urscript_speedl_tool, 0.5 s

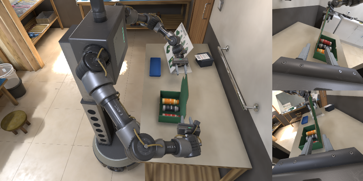R 250 857 552, 12 31 94, 99 6 -14, 34. L 293 852 938, 1 31 -95, -100 -5 -3, 49. Base. Camera 1821, -3 74 68, 100 5 0

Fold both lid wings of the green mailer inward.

speedl(in_tool([0.000, 0.001, 0.000, 0.00, 0.00, 0.00]), a=5) # right
rq_move(176) # right
speedl(in_tool([0.001, -0.002, 0.000, 0.00, 0.00, 0.00]), a=5) # left
rq_move(141) # left
set_base([0.000, 0.000, 0.000])
